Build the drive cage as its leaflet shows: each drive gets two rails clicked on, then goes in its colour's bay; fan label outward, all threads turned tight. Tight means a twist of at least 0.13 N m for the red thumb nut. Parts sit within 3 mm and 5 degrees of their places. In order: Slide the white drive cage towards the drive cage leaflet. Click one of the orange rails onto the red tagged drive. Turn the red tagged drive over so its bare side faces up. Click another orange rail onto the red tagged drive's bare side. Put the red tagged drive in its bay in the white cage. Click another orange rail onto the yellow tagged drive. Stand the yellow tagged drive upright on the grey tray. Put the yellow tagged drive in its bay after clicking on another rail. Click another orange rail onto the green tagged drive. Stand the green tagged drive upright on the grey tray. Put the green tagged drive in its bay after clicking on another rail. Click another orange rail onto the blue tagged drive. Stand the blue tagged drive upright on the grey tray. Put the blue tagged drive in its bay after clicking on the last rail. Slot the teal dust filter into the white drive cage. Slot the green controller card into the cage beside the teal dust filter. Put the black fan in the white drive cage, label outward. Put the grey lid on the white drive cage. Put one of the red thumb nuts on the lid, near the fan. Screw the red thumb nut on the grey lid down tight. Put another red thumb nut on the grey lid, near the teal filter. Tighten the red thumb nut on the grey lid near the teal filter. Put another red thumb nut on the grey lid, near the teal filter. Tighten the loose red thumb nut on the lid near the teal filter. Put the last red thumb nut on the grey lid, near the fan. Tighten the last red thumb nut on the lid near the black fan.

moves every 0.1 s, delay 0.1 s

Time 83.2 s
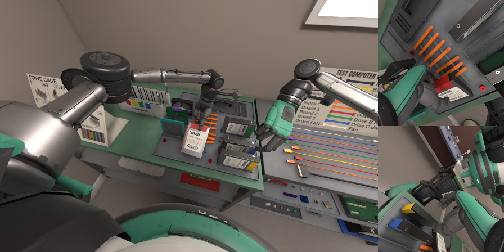C549 R561585312467594510472500404044t515517624i523576626m507577626r490540566l479539560e614543258 L515609345466569437490430429031t515483625i515418626m507457574r490460566l478461560e453535324 E517549

Lt500496500i501500500
Lt500496500
Lt500496500i499500500
Lt500496500
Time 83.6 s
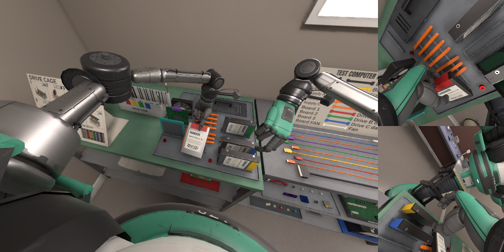C549 R561585312467594509472500404044t515517624i523576626m507577626r490540566l479539560e614543258 L515609345466569436490430429027t515477625i516413625m507457574r490460566l478461560e453535323 E517549

Li500501500
Lt500497500i500501500
Lt500497500i500501500
Lt500497500i500501500
Lt500497500i500501500
Lt500497500i500501500
Lt500497500
hold
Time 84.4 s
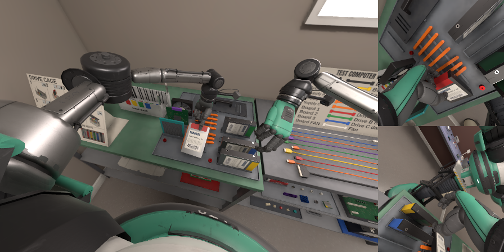C549 R561585312467594509472500404044t515517624i523576626m507577626r490540566l479539560e614543258 L515609345466569436490430429022t516470625i515409625m507457574r490460566l478461560e453535324 E517549

Lt500498500
Lt499498500
Lt499497500
hold
Lt500497500
Lt500497500
Lt500497500
Lt500497500
Lt500497500
Lt500497500
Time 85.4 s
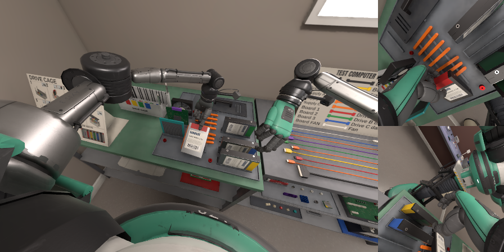C549 R561585312467594509472500404044t515517624i523576626m507577626r490540566l479539560e614543258 L515609345466569436490430429015t515462625i515409625m507457574r490460566l478461560e453535323 E517549

Lt500497500
Lt500496500
Lt500497499i500507501l501500499
Lt501491496i500514500m500500498r500499498l501499498
Lt502485493i501521499m500500497r500500497l501500497
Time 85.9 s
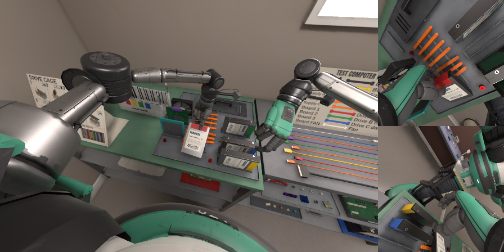C549 R561585312467594509472500404044t515517624i523576626m507577626r490540566l479539560e614543258 L515609345466569436490430429009t515457624i515410625m507457574r490460566l479461560e453535323 E517549

Lt502484492i501523498m500500497l501500497
Lt501485494i501521498m500500497r500500497l500500497
Lm500500497r500500497
Lt502486494m500500497l500500498
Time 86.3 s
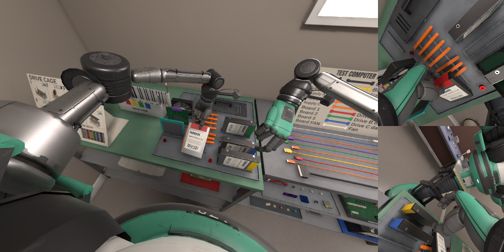C549 R561585312467594509472500404044t515517624i523576626m507577626r490540566l479539560e614543258 L515609345466569436490430429001t515452622i515416625m507457570r491460562l479461556e453535323 E517549

Lm500500497r499500497l500499498
Lm500500497l501499498
hold
Lm500500497r500499498l500499498
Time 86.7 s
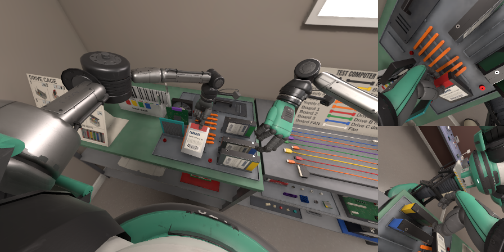C549 R561585312467594509472500404044t515517624i523576626m507577626r490540566l479539560e614543258 L515609345466569436490430429001t515452622i515416625m507456566r490460559l479460553e453535323 E517549

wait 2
Lm500499499r500499499l500499499
L500498499
hold
Lr500499499
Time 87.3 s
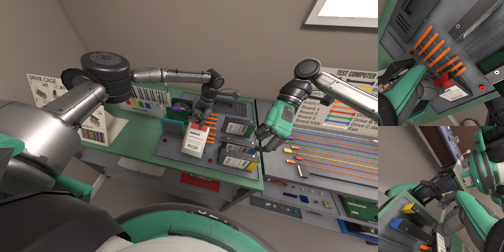C549 R561585312467594509472500404044t515517624i523576626m507577626r490540566l479539560e614543258 L515609345466569436490430429001t515452622i515416625m507456563r490459557l478458551e453535323 E517549

hold
hold
L497493493505500498500
L495487486511500496500
L493484481514500495500
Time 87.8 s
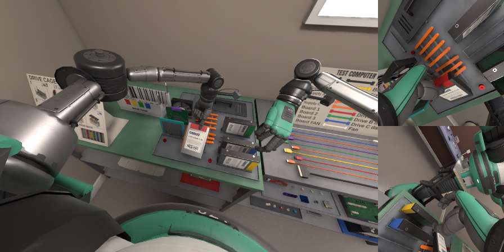C549 R561585312467594509472500404044t515517624i523576626m507577626r490540566l479539560e613543258 L515608344467571438489432427001t515452622i515416625m507456563r490458556l478458551e451534324 E517549

L492483477516499494500
L492485475516500494500
L492487474516500495500e476484496
L492489473515500495500
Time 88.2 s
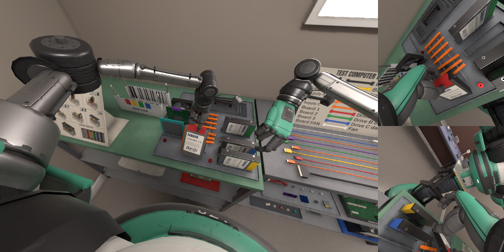C549 R561585312467594509472500404044t515517624i523576626m507577626r490540566l479539560e614543258 L511602335475588460483456412002t515452622i515416625m507456563r490458556l478458551e437527323 E517549

L491491472515500494500
L491493471515500494500
L491496472515500495500
L493498476512500496500
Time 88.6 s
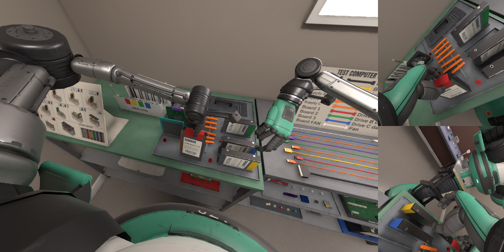C549 R561584312467594509472500404044t515517624i523576626m507577626r490540566l479539560e614543258 L507598324485597483480480404002t515453623i514417625m507456563r490458556l478458551e428522321 E517549

L495500481510500497500
L496501485508500498500e502499501
L496501488506500498500
L497501489506500498500
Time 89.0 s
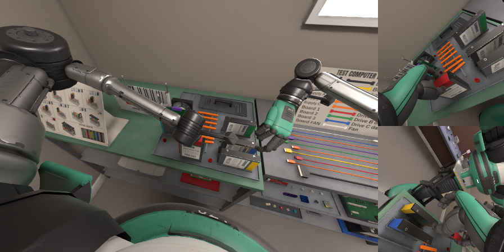C549 R561585312467594509472500404044t515517624i523576626m507577626r490540566l479539560e614543258 L505599317490599498480496402002t517453623i514418625m507456563r490458556l478458551e427523321 E517549

L497501490505501499500t500484492i503518498r499499499
L499501494503501500500
L500500498t499481492i503520497
hold
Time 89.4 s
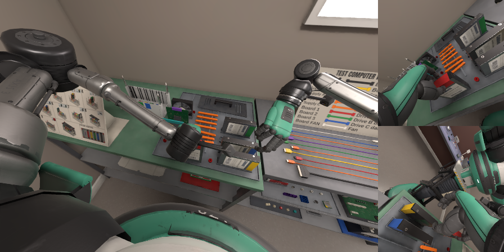C549 R561585312467594509472500404044t515517624i523576626m507577626r490540566l479539560e614543258 L504599315492600505479503402002t517454623i514418625m507456563r490457556l478458551e428524321 E517549

L500500500499500500500
hold
L500500500
hold
hold
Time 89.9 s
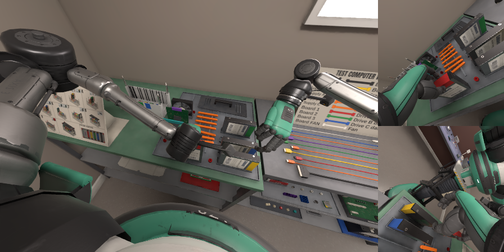C549 R561585312467594510472500404044t515517624i523576626m507577626r490540566l479539560e614543258 L504599315492600504480503402002t516454624i514418625m507456563r489457556l478458551e428524321 E517549

hold
L501501501
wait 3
Lt499490496i502510499
L500501500500501500500t500501500i500501500
Li500499500
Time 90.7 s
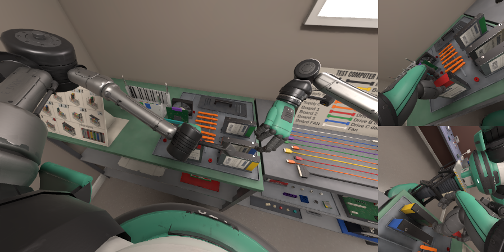C549 R561585312467594510472500404044t515517624i523576626m507577626r490540566l479539560e614543258 L504599315492600504480503402002t516453624i514417625m507456563r489457556l478458551e428524321 E517549

L500500500500500500500t500502500i500499500
L500500500t500501500i500498500
Lt500502500i500497500
Lt499515500i500492500m500501504r500501504l501502502
L500500501t499531499i501488500m500500506l500501503
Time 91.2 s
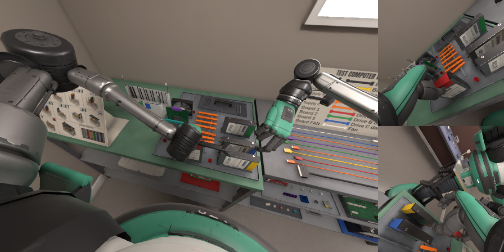C549 R561585312467594510472500404044t515517624i523576626m507577626r490540566l479539560e614543258 L504599315492600504479503402007t516457624i514415625m507456563r489457556l478458551e427524321 E517549

L501500502t499542498i501488501m500500507r500502507l501502506
L501500503t500527499i501491500m500500506l500501504
L501499503t500511500i501498500m499501505r500500503
R498500500 L500498503t500499501i500502500r500500502l500500502
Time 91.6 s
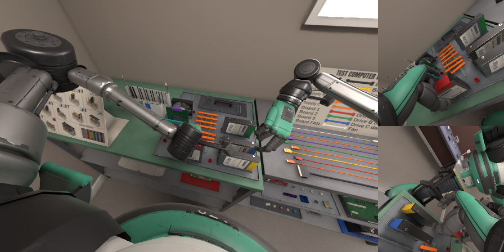C549 R561585312467594510472500404044t515517624i523576626m507577626r490540566l479539560e614543258 L504599316492600504479503402052t515495624i515401625m507456570r490459562l478460556e427524321 E517549

R491500501 L500491503i500504500m500500502r500500502
R481500502 L500483503t500497500i500502500r500501503l501501503
R467501503500499500500 L498479504t500492500i500506500
R457501504 L494477507t500489500i500511500e487486494
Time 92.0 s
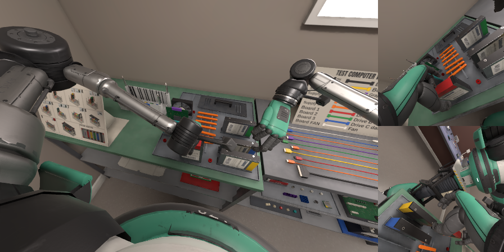C549 R557585313467594509472500404044t515517624i523576626m507577626r490540566l479539560e612543260 L504596317492600505479503402049t515494624i515404626m506457574r490459565l478461559e426523321 E517549

R452501505500499500500 L485475517t500489500i500511500e472484487
R451501505501499500500 L477473527t500490500i500511500
R451502504e476503523 L476478535499500499500t500491500i500511500
R452500505500499500500e474499522 L479481542499501498500t500492500i500511500
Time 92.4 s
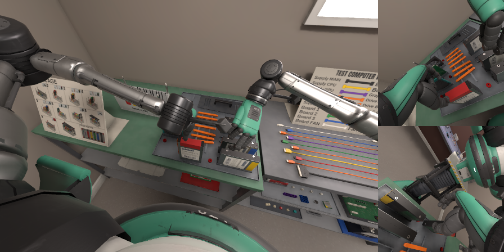C549 R539586315467594509474500403044t515517624i523576626m507577626r490540566l479539560e603546270 L500587323492600505479503402033t515483624i515415626m507457574r490460566l479462560e415517315 E517549

R457503505e473502519 L484488546499502498500t500492500i500512500
R462506506e475504515 L488494549499502498500t500498500i500513500
R468509506e477504513 L490496550499502498500t500497500i500506500
R473510506e479504510 L490497550500502497500t500499500i500504500
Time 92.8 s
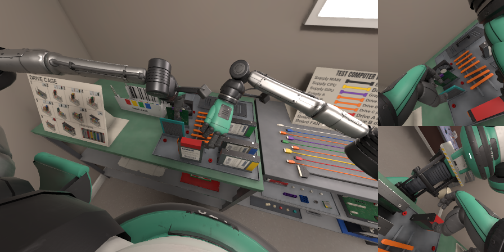C549 R518587317467594508475499403044t515517624i523576626m507577626r490540566l479539560e592547279 L492579344495600502477501403015t515473624i515431626m507457574r490460566l479462560e404517308 E517549

R478508506 L489496550500502497500t501493498i501507498r500500499l500499499
R482507504 L489496548499502497500t500499500i500503500r501500500l500499500
R490505502 L492498538t500496499i500505499l500500499
R497501501 L495499527500501499500t500491498i501509497m500500497r500500498l501500498
